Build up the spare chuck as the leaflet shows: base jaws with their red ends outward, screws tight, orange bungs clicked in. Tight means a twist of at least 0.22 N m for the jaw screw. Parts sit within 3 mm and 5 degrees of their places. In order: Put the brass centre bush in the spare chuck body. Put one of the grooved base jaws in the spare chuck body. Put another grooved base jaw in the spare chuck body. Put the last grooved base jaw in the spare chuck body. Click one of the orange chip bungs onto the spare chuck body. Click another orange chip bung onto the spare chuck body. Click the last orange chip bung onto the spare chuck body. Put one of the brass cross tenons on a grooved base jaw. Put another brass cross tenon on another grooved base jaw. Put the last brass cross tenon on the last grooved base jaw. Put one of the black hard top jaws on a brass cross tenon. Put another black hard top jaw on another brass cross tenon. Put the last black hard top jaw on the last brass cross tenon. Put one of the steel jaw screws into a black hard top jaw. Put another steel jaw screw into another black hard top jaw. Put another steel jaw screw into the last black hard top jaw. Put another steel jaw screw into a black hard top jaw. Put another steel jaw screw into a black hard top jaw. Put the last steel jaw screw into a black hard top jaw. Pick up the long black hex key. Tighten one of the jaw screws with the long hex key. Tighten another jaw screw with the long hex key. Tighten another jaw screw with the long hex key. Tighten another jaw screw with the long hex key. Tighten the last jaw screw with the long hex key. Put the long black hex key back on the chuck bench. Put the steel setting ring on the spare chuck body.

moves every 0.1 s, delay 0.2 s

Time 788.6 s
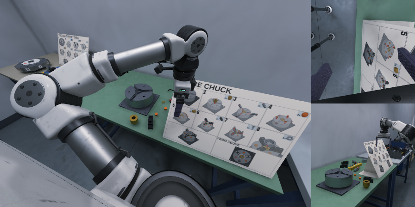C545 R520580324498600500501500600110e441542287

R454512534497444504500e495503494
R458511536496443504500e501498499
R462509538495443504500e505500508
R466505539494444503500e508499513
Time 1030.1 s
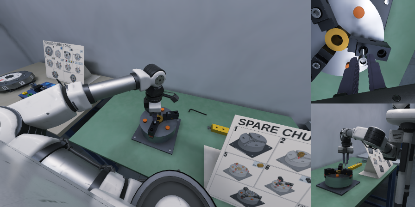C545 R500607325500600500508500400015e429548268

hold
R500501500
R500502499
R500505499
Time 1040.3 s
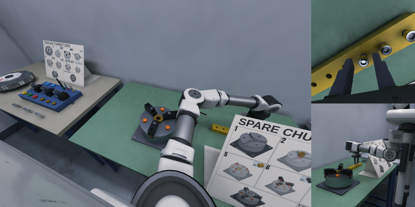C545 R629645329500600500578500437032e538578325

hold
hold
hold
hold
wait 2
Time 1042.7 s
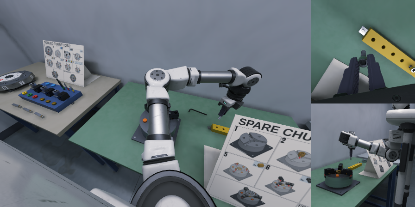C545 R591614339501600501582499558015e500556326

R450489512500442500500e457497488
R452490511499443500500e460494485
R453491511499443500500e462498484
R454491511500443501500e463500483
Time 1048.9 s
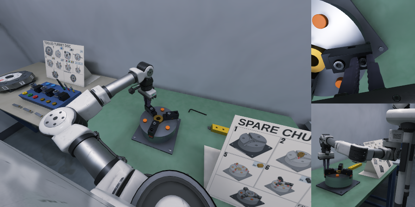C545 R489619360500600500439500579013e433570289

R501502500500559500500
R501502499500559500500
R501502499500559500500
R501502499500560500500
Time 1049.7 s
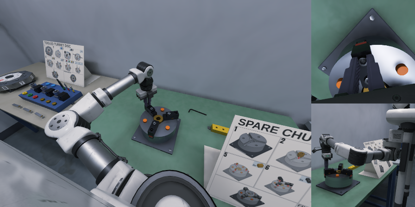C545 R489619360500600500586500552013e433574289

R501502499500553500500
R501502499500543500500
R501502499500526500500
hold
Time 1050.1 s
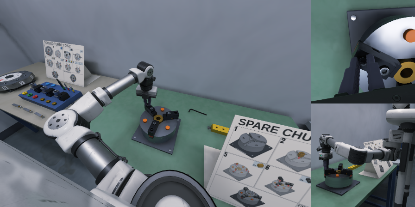C545 R489619360500600500597500474013e433573289

hold
hold
R501500499
R501498499
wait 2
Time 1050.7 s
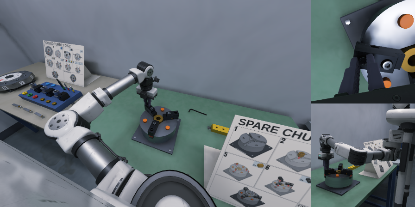C545 R489619360500600500588500453013e433574289

R500498499499500500517
R500498499
hold
hold
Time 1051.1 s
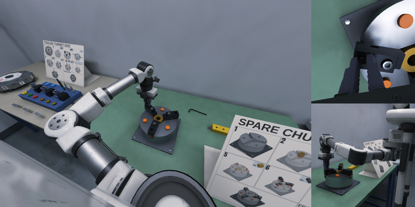C545 R489619360500600500588500453013e433574289

R500499500500500500500
R500500500
hold
hold
R500495500
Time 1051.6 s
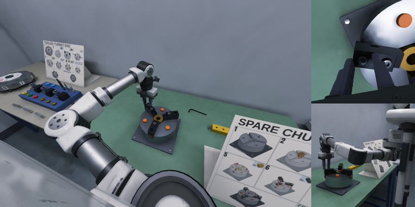C545 R489618360500600500588500453030e433574289

R500488500500500500522
R500484500
R500484500500499500500
R500490500
hold
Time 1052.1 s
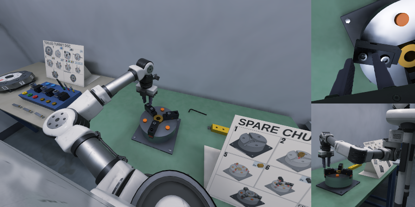C545 R489614360500600500588500453030e433572289

R500500500
hold
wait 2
B504502500
B515505500
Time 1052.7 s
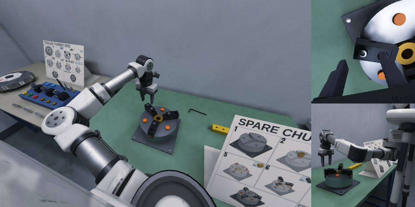C545 R489611360500600500589500454052e434570290

B530510501
B544515501
B551518501
B551517501
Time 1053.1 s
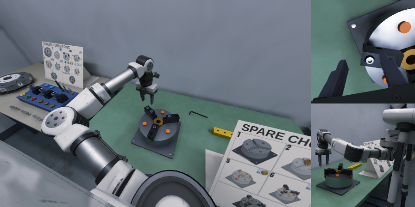C545 R489611360500600500589500454052e434570288

B543514501
B530510500
B514505500
hold
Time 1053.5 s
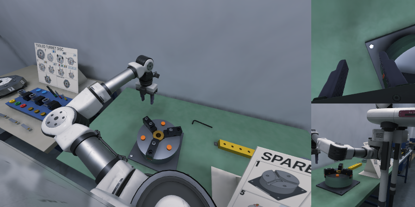C545 R489612359500600499589500454052e433570287

hold
hold
hold
hold
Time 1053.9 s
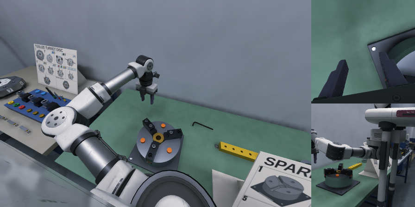C545 R489611360500600500589500454052e434570290

hold
R510501495500499500500
R522502490500498500500
R539504483500497500500
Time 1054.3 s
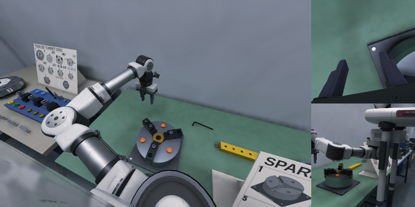C545 R489611359500600500589500454052e434570290

R551505477500496500500
R559506473500496500500
R561506473500496500500
R562507473500496500500
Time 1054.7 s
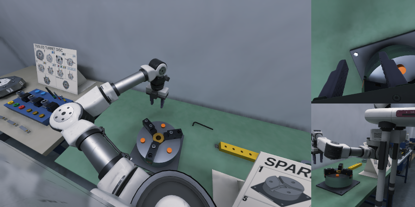C545 R506613352500600500591500458052e436570294

R562508473500496499500
R562508474499496499500
R562508474499495499500
R562508474500495500500
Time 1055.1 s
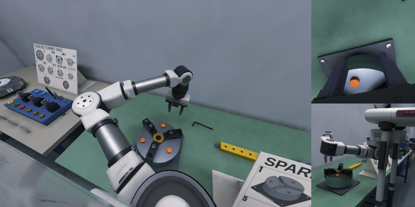C545 R532616341500600500593500464052e447568305

R561509474500496500500
R562509474500496499500
R562509474500496499500
R562508474500496499500
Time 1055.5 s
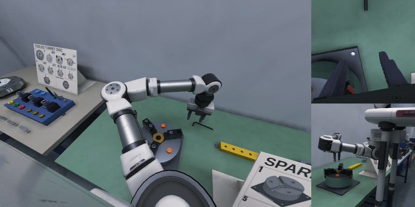C545 R558620330499600500595501470052e465566318

R561508474500496499500
R561509474500496499500
R561509474500496500500
R562509473500496500500
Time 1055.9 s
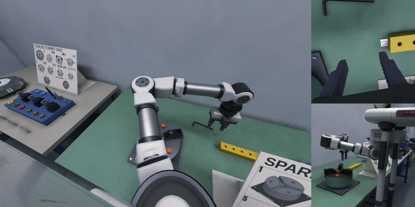C545 R583623320500600500597500476052e489565327

R562509473500496499500
R562508473500496499500
R561508473500496499500
R560508473501496499500
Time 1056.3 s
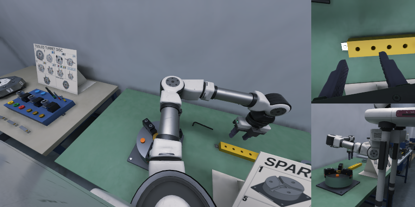C545 R609627309500600499598500481052e517566329

R556508474501496499500
R545506480500497499500
R530504487
R515502494
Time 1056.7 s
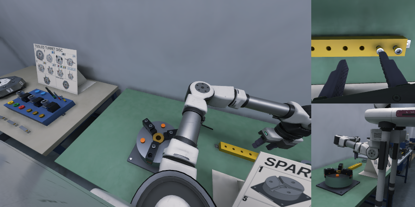C545 R633630298500600500599500487052e543568323

hold
hold
hold
R500506500500500500480
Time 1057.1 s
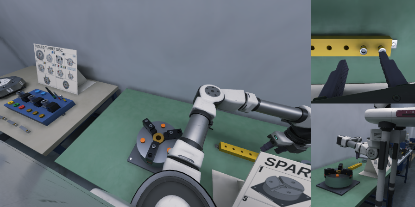C545 R639631295500600500599500488052e551569319

R500513498
R500521497
R500524497
R500523498
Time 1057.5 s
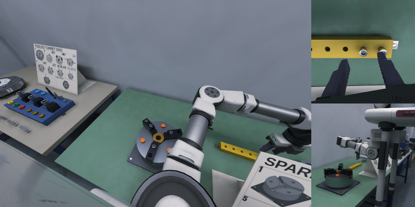C545 R639635295500600500599500488040e551570319

R500518499
R500513500
R500508500
R500503500
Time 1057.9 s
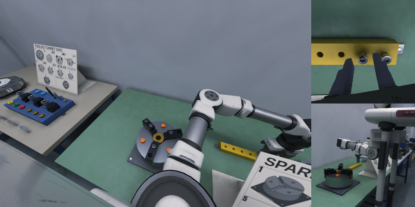C545 R639643294500600500599500488032e551574319

hold
hold
R500500500500500500468
hold
hold
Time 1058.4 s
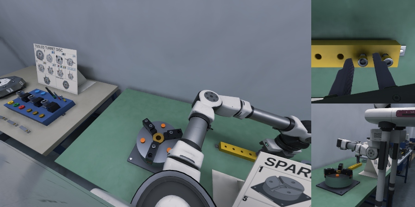C545 R639645294500600500599500488032e551575319

hold
hold
hold
hold
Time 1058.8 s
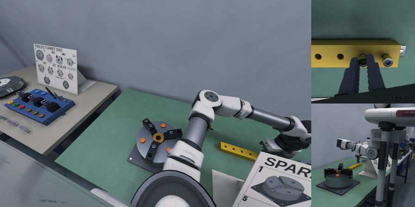C545 R639645294500600500599500488013e551575319

hold
R500496500
R500492500
R500484500
R500477500
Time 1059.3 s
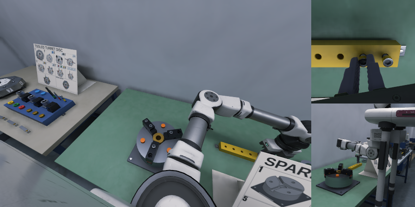C545 R638644294500600500599500488013e551575319

R500470500
R498468500500498500500
R492471501500489500500
R484476502500479500500
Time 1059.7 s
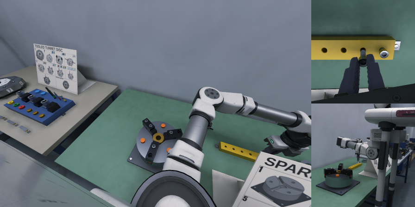C545 R639635294500600500599500488013e551571319

R471482505500464500500
R460486506500452500500
R451488508499445500500
R447488509499443501500
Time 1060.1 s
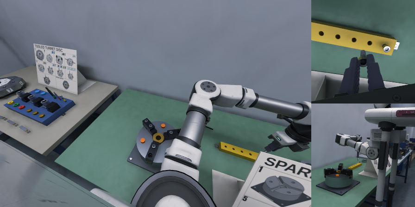C545 R632625295501600500599499517013e544564321

R444487511499442501500e445481508
R442486511500442501500
R440486511500442500500e437488503
R439486512500442500500e436494500
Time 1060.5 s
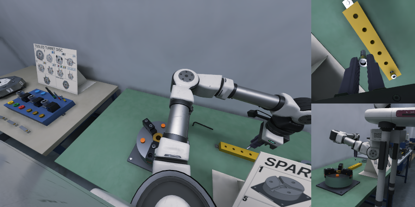C545 R611620298500600500556500583013e524556325

R439486512499442500500e435501497
R439486512499442501500e435500492
R440486512499443501500e436493484
R442486512500443501500e438500482
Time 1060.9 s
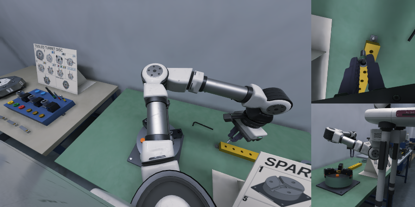C545 R586614303501600501477500597013e497552325

R444487512500442500500e440500476
R446489512500442500500e444494470
R450490510499442500500e449498470
R454491509499442500500e455501470
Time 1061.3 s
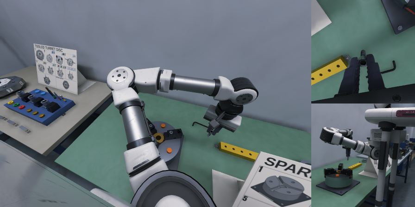C545 R562608308501600501413500550013e471552317

R459493509500442501500e462492467
R463494508500443501500e468497471
R469496506500444501500e475498475
R476499505500446500500e481491475
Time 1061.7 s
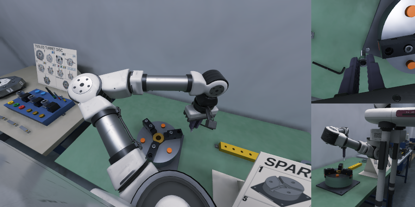C545 R543605311501600500405501470013e452550303

R484501503500457500500
R490501501500471500500
R496500501500485500500
R498500501
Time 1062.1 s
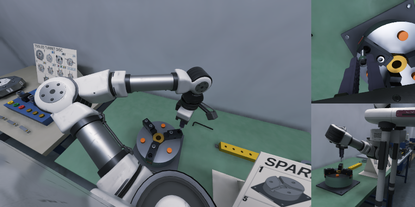C545 R532604313500600500450500414013e444547293

hold
hold
R500503499
R500506499
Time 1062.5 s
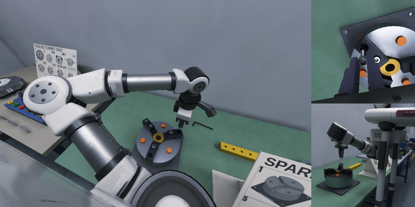C545 R531604314500600500462500408013e443545291

R500508499
R500508499
hold
hold
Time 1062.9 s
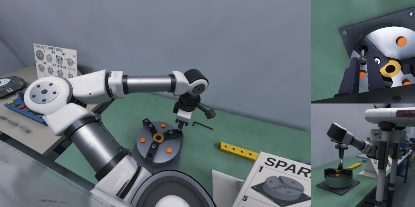C545 R531606313500600500461500408013e443545291

hold
R500501500
R500503500
R500506500
R500508500
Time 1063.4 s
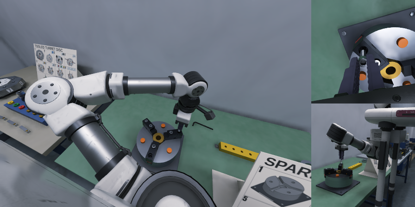C545 R531607313500600500461500408013e443546291

R500509500
R500509500
hold
hold
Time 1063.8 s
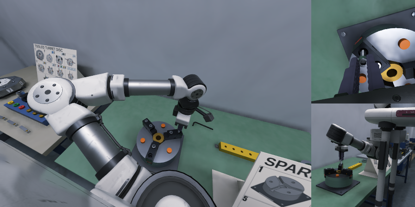C545 R531610313500600500461500408013e443547292

hold
R500504500
R500509500
R500514500
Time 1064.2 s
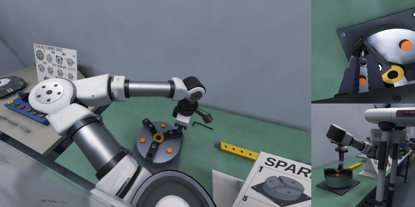C545 R531612313500600500461500408013e443547292

R500515501
R500511500
R500507500
hold
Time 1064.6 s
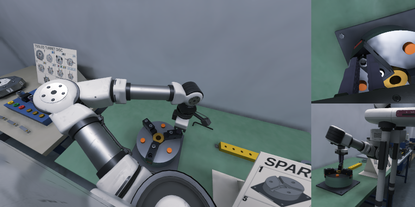C545 R531617313500600500462500408013e443549293

hold
R500501500
hold
R500501500500508501500e499505503
R500501500500523501500
R500501500500539501500
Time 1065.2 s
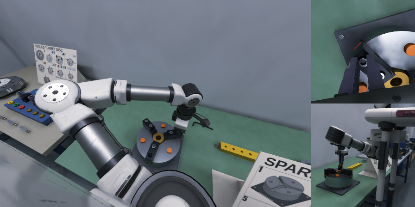C545 R531618313500600500461500408013e443549293

R500501500501551500500
R500501500500557500500
R500501500500558500500e497526507
R500501500500558500500
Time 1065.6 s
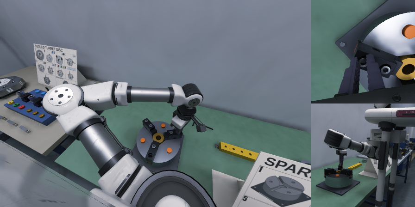C545 R531618313499600501423500436013e442555296

R500501500500558500500
R500501500500559500500
R500501500500559500500
R500501500500558500500
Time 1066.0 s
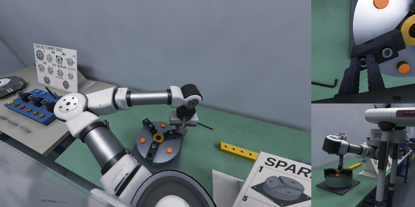C545 R531618313500600501401500513013e441564298

R501501500500558500500e502523506
R501501500500558500500e503513504
R501501501500558500500e500500500
R500501501500558500500
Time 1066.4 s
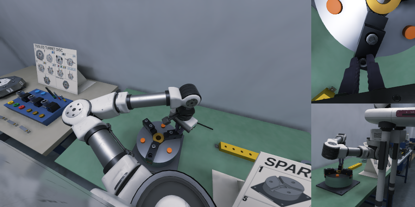C545 R531618313501600501443500582013e441573300

R500501500500558500500e500497499
R500501500500558500500e501498500
R500501500500558500500
R500501500500559500500e501496500
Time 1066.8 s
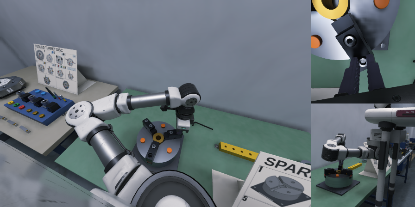C545 R531618313501600500522500598013e441573300

R500501500500559500500
R500501500500558500500e502498501
R500501500500558500500e501496500
R500501500500558500500
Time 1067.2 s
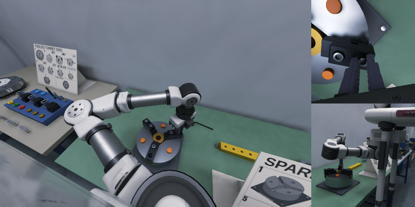C545 R531619313501600499587500549013e441573300

R500501500500558501500e502502503
R500501500500558501500e501496501
R500501500500558501500
R500501500500554501500
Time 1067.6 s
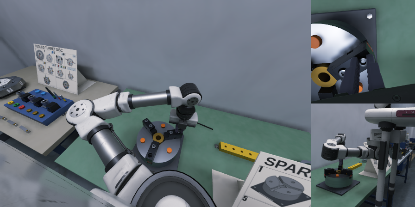C545 R531618313500600499595500470013e442573301

R499501500500548501500
R499501500500534500500
R499501500500517500500
hold
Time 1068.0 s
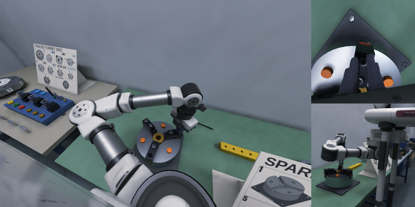C545 R531618313499600500548500412013e443575302

hold
R499499500
R499498500
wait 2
R499498500500500501515
